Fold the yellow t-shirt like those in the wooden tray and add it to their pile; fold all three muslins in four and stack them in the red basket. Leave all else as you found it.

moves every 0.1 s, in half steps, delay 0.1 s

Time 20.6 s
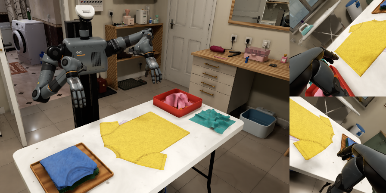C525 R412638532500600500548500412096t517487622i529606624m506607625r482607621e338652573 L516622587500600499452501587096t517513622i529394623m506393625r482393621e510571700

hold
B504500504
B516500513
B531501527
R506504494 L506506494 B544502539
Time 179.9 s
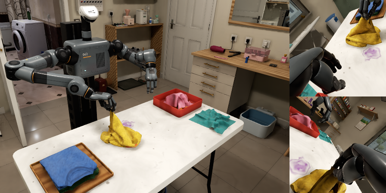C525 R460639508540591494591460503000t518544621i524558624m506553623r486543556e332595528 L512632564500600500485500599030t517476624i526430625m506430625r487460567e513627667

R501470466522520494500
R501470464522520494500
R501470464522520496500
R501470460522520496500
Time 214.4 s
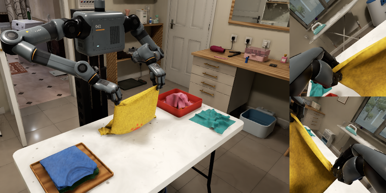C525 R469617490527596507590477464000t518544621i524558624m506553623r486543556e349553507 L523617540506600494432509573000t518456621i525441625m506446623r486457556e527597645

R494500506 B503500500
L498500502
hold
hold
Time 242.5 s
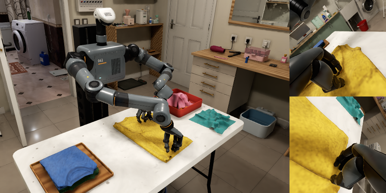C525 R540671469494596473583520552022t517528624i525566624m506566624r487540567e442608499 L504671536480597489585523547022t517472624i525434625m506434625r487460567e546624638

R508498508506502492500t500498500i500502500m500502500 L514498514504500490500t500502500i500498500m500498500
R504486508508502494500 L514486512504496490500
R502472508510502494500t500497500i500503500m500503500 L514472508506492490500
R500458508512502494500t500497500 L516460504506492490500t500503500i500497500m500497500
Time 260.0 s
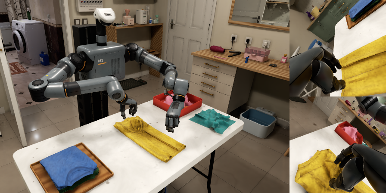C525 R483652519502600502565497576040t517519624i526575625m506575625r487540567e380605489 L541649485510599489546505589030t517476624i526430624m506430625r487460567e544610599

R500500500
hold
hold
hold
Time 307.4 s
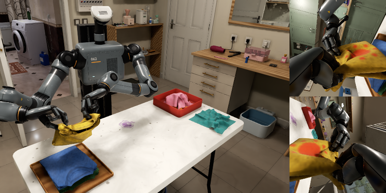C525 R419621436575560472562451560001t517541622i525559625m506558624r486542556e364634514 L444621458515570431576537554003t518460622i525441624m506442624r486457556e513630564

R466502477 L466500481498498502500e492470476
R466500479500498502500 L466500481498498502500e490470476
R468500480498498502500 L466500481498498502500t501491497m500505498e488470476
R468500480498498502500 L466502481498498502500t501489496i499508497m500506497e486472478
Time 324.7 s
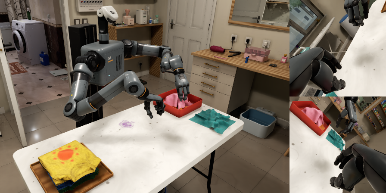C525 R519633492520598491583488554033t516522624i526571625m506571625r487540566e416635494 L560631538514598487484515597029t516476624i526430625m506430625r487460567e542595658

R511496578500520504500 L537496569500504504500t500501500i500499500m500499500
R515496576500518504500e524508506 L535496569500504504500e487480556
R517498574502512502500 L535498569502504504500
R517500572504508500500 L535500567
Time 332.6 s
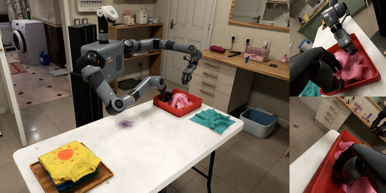C525 R546673607504600504575495566000t518544620i524556623m506555622r487542557e464644527 L583642626502600497557501582026t517474624i525432625m506432624r487460567e527588695

Rt501505499r500501499
Ri500496499m500498499
hold
Rt501505498m500498499
Rm500498500
Rt501506498
hold
Ri500496499
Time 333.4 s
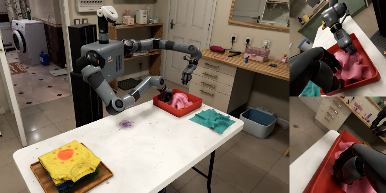C525 R546673607504600504575495566000t517545620i524556623m506553622r486543556e464644527 L583642627502600497557501582026t517474624i525432625m506432624r487460567e527588695

Ri500495499m500498500
R500496500t501506498
R498482498m500498499
R496468496t501507498i500494498m500498499
R496464494m500497499
R494464494
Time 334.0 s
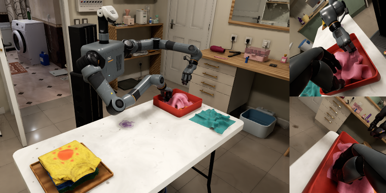C525 R546670607504600503575495566000t517545621i524555624m506552622r486543556e465643526 L584642627502600497557501582026t517474624i525432625m506432624r487460567e527588695

R492464494500502500500t499494503i500500501m500502503r500498511
R492464492t499497503i500497501m500499502
R490464488500502500500i500496500
R488464486500504500500t501503499m500498499r500500502 L500500500
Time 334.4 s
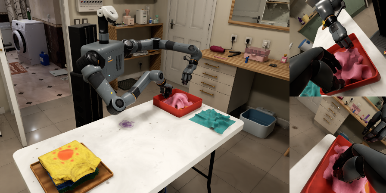C525 R544662605504600504576495565000t517542623i524556625m506553625r487540564e465641525 L583642627502600497557501582026t517474624i525432625m506432624r487460567e527588695

R486468486t501504499i500497499m500498499r500500498
R492482492
Rt500504499i500497499m500498499r500500497
Rt500503499
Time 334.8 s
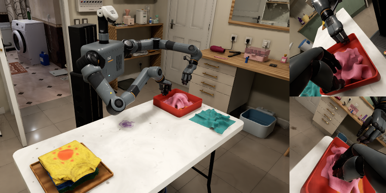C525 R542656602504600504577494563000t517542624i524554625m506551624r487541565e465641523 L583642627502600497557501582026t517474624i525432625m506432624r487460567e527588695

R500500500
hold
hold
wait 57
R502500506i500498499m500499500
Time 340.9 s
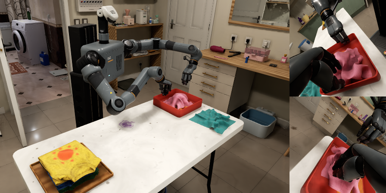C525 R542656602504600504577495563000t517542624i524554625m506551624r487541563e465641523 L584642627502600497557501582026t517474624i525432625m506432624r487460567e527588695

R506502512500498500500t500500499i500499499m500501500r500500502
R508504514498496500500t500493500i501506500m500508500r500500503
R508504514498496502500t500497500i500501500m500503500r500500503
R508506512t500492500i501506500m500507500
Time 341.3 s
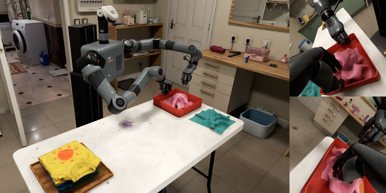C525 R543656605504600503576496565000t517539623i524556625m506555624r487540565e467640524 L584642627502600497557501582026t517474624i525432625m506432624r487460567e527588695

R508508512500498500500t500497500i500502500m500502500
R506510510500498500500t500492500i501507500m500508500
R506510510498496502500t500497500i500502500m500502500
R504512510t500493500i501507500m500507500
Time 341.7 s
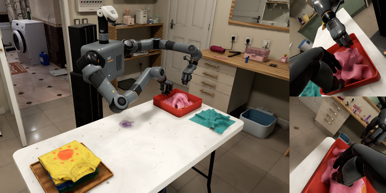C525 R545658607503600502575497566012t517533623i525561625m506561624r487541566e469639526 L584642627502600497557501582026t517474624i525432625m506432624r487460567e527588695

R504514510t500498500i500502500m500502500
R504514510500496500500t500493500i501507500m500507500e506494500
R504516508t500493500i501507500m500507500e510488494
R504522506498498502500e512484490
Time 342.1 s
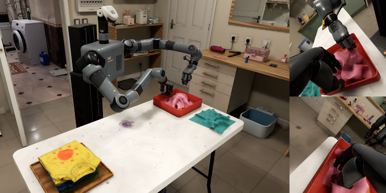C525 R546661610502600501573498568023t516527623i525566625m506566624r487541566e470639527 L583642627502600497557501582026t517474624i525432625m506432624r487460567e527588695

R504528506e508490496
R504530506
R500532506500500502500
R500530502
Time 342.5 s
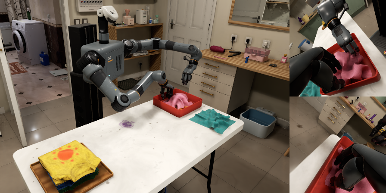C525 R547667611500600500573499569032t516523623i526571625m506571624r487541566e472637527 L584642627502600497557501582026t517474624i525432625m506432624r487460567e527588695

R500526500
R500520500
R500514500
R500508500
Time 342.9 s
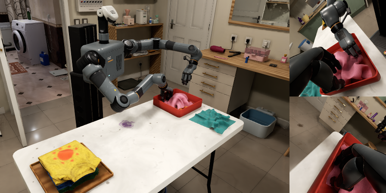C525 R547672611500600500573500569032t516523623i526571625m506571624r487541566e471638528 L584642627502600497557501582026t517474624i525432625m506432624r487460567e527588695

hold
Rt501501500m500501501
Ri500499500m500499501
Rt501502500i500497500m500498501
Rt500505500i500498500m500499500
Rt501512498i500495499m500496499r500500498
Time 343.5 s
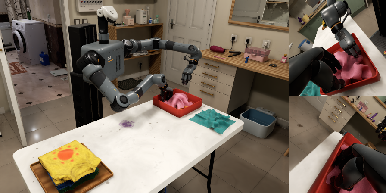C525 R547673611500600500573500569030t517524623i526570625m506569624r487541566e470638528 L583642627502600497557501582026t517474624i525432625m506432624r487460567e527588695

Rt501518496i499492498m500493498r500500497
Rt501516496i499492498m500493498
Rt501509497m500495499r500500497
Rt500501500r500500497
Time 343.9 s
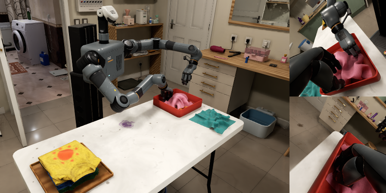C525 R547673611500600500573500569005t518541620i525562623m506563622r487541564e470639528 L584642627502600497557501582026t517474624i525432625m506432624r487460567e527588695

Rt500496502i500500501m500500501
Rt499497502i500500501m500500501r500500497
Ri500499501m500499501
Rr500501497
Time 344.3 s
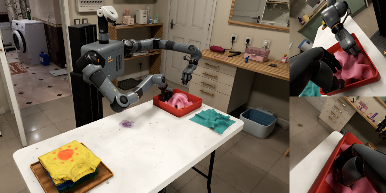C525 R547673611500600500573500569007t518538621i525561623m506562623r487541560e470639528 L583642627502600497557501582026t517474624i525432625m506432624r487460567e527588695

Rt500499500
Ri500499500r500501499
Rr500501500
Rt500502500i500499500m500499500
Rt501508498i500496499m500496499
Rt501512496i500494498m500494498
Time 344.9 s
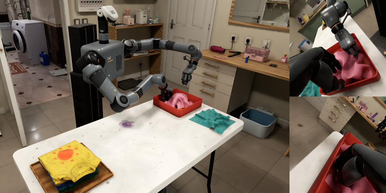C525 R547673611500600500573500569006t517538621i525560624m506560623r487542558e470639528 L583642627502600497557501582026t517474624i525432625m506432624r487460567e527588695

Rt501511496i500494498r500500499
Rm500495499
Ri500496499
Ri500496499
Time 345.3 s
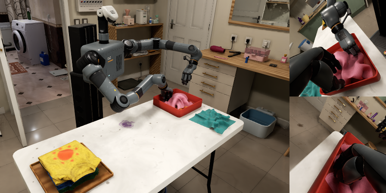C525 R547673611500600500573500569000t519546619i524556623m506557623r487542557e470639528 L583642627502600497557501582026t517474624i525432625m506432624r487460567e527588695

Rt500506498i500496499m500495498r500501499
hold
Ri500495499
hold
Rt500507498m500495498
Rm500495498
hold
Rt500508497i500494498m500494498
hold
Rm500494498
hold
Rt501509497
Ri499493498
R500492498
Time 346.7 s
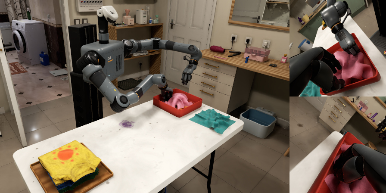C525 R547673611500600500573500569000t518546621i524555624m506554623r486543556e470639528 L583642627502600497557501582026t517474624i525432625m506432624r487460567e527588695

R500482496t502510496m500495498
R500476496i499492497
R498476498i499491497m500497499
R500476498m500497499
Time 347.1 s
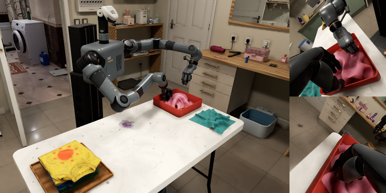C525 R547669610500600500573500568000t517547621i524556625m506551622r486543556e471638527 L584642627502600497557501582026t517474624i525432625m506432624r487460567e527588695

R500476498
R500484498t501510496
Ri499491496
hold
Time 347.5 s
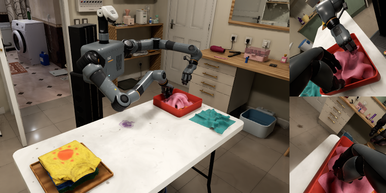C525 R547665610500600500573500569000t517547621i524555625m506551622r486543556e472637526 L584642627502600497557501582026t517474624i525432625m506432624r487460567e527588695

hold
Rt501507498i499493498m500498500r500500499
R496496494500498498500t501504498i500494498m500499500r500500499
R490486482504494496500t500498500i500498499m500503501r500498504
R486480474506492494500t499488501i500504500m500509502r501496507
R486478472506492494500t499486502i501507500m500511502r500498507
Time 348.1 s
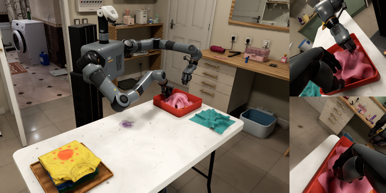C525 R546664608501600501571498570000t517546621i524556625m506551623r486543556e471637524 L584642627502600497557501582026t517474624i525432625m506432624r487460567e527588695

R488482476506490494500m500508502r500499506
R490486480508490494500t500491501i501506500m500506500r500500505
R490488482506492494500t500494500i500505500m500505500
R492488484504494496500t500495500i500504500
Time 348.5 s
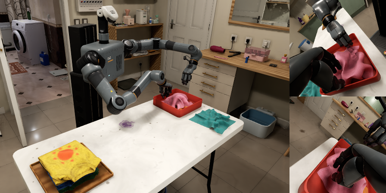C525 R543660603506600507566491574014t517532623i525563625m506562625r487540565e466637518 L584642627502600497557501582026t517474624i525432625m506432624r487460567e527588695

R492492486504496498500t500496500i500503500m500504500
R492492488504496498500i500503500m500503500
R494494488504496498500t500496501i500504500m500504500
R496494490504494496500
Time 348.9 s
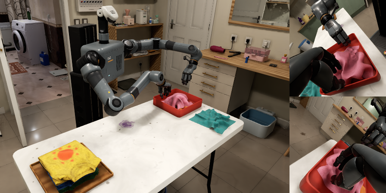C525 R542658600508599510563487577024t517527623i525567625m506567625r487540567e463637514 L584642627502600497557501582026t517474624i525432625m506432624r487460567e527588695

R496496492504494496500t500496500i500504500m500504500
R496498494504496498500
R496498496
R498498498502498500500
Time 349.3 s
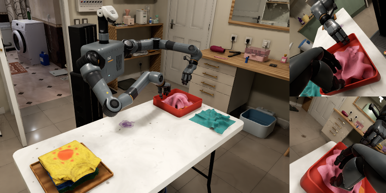C525 R541657598510599513560483578033t516523623i526572625m506571625r487540567e461637512 L584642627502600497557501582026t517474624i525432625m506432624r487460567e527588695

hold
hold
R502504502500512498500i500499500
R504510504500524498500i500501500
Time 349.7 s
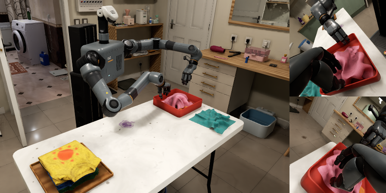C525 R541657598510598514559482579034t516522623i526572625m506572625r487540567e460637512 L584642627502600497557501582026t517474624i525432625m506432624r487460567e527588695

R502512506502530498500t500501500i500499500m500499500
R502514504502530496500t501500500i500501500
R502516504502528496500t501505500i500497500m500497500r500500499
R502516504502528496500t500501500i500498500m500499500r500501500
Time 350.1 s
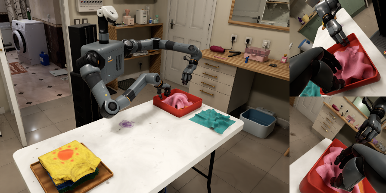C525 R542660599515598513573480565033t517522623i526572625m506571625r487540567e457643516 L584642627502600497557501582026t517474624i525432625m506432624r487460567e527588695

R502518502502530496500t500504499m500498499
R502520502502530498500t500499500m500501500r500500501
R502522502502530498500m500501500
R502522504502530496500m500501501
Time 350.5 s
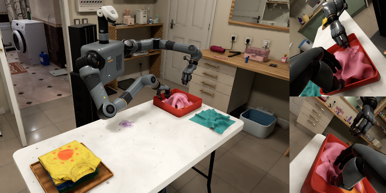C525 R542663599519598511585478548028t517525623i526570625m506569624r487541567e452649522 L584642627502600497557501582026t517474624i525432625m506432624r487460567e527588695

R502524502500530494500
R500522502500528494500
R500520502500518496500
R500518500
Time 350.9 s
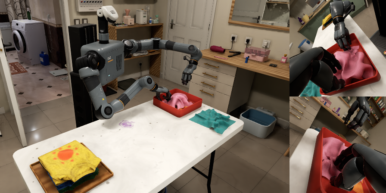C525 R543668600524597507593475528030t517524623i526570625m506571625r487540567e447654529 L584642627502600497557501582026t517474624i525432625m506432624r487460567e527588695

R500516500500500500500
R500512500t500501500i500499500m500498499
R500506500t500504500i500498500m500497499r500500499
R500506500500500498500t500509498i500496499m500494498r500500497
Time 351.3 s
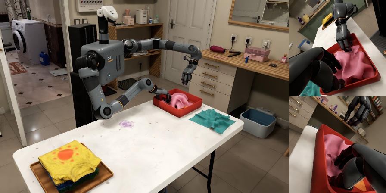C525 R543671600525597507593474525030t517524623i526570625m506570625r487540567e445655530 L584642627502600497557501582026t517474624i525432625m506432624r487460567e527588695

Rt501514497i499493499m500493498
R502504500502500498500m500494498r500500497
Rt501510498i500494499m500494499r500500497
R502500498500500498500t501508498i500494499m500495499r500500497
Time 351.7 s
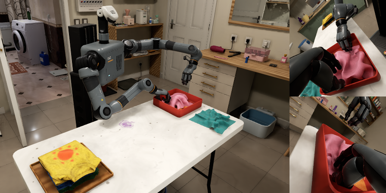C525 R543672600526596507593473525011t518536621i525563624m506563623r487540564e444655530 L584642627502600497557501582026t517474624i525432625m506432624r487460567e527588695

R502500500500500496500t500507498i500495499m500495499r500500497
Rt500506498i500495499m500496499r500500497
R502502500t500504499m500496499
R504500500500500498500m500497500r500501497
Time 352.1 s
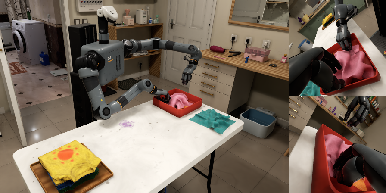C525 R544672600528596507592471525000t518544619i525558623m506557621r487540560e444656530 L584642627502600497557501582026t517474624i525432625m506432624r487460567e527588695

R504500502502500496500t500503500i500497500m500497500
R504500502
Rt501504499i500495499m500497500r500501499
R502498500500500498500t501505498i500494498m500497499
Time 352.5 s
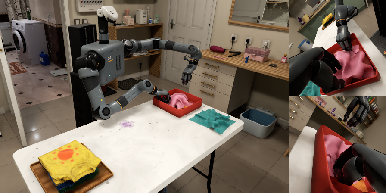C525 R544673600530595508592469525000t518546619i524557623m506554622r487541558e444656531 L584642627502600497557501582026t517474624i525432625m506432624r487460567e527588695

R502500500m500497499r500501499
R502502500500500498500t501506498m500497499r500501499
R502500500500500496500
R502500500
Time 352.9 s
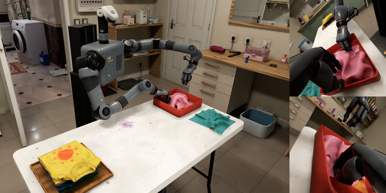C525 R545673600531595508591468525000t518546619i524556623m506553622r486542556e443656531 L584642627502600497557501582026t517474624i525432625m506432624r487460567e527588695

R502500500502500498500t501507498i500494499m500497499
R500500500502500498500
hold
Rt501508497i499493497m500496499
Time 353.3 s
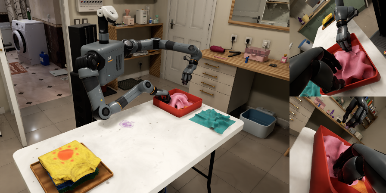C525 R545673600533594509591466524000t518546620i524556624m506552622r486543556e443656531 L584642627502600497557501582026t517474624i525432625m506432624r487460567e527588695

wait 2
Ri499493498m500496498
R502494500500498502500
R502484500498496504500
R502476500496494508500t502509497
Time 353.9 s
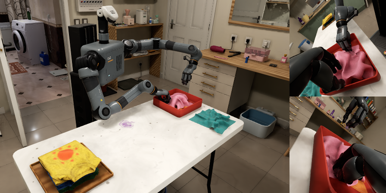C525 R545672600532594509591467525000t517546620i524555624m506551622r486543556e443656531 L583642627502600497557501582026t517474624i525432625m506432624r487460567e527588695

R500474500498494510500i499492497m500496498
R500474500498494508500
R500474500498494508500t501510496m500495498
R500478500498494508500
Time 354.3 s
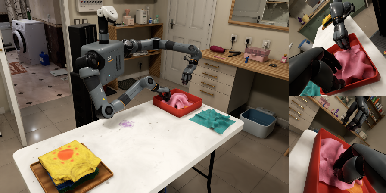C525 R545667600526596508591473530000t517546621i524555624m506551622r486543556e448654529 L584642627502600497557501582026t517474624i525432625m506432624r487460567e527588695

hold
hold
R500500500i499491497
Rt501503499i500495499m500499500r500501498
R502496504498496502500t500501499i500497499m500500499r500501499
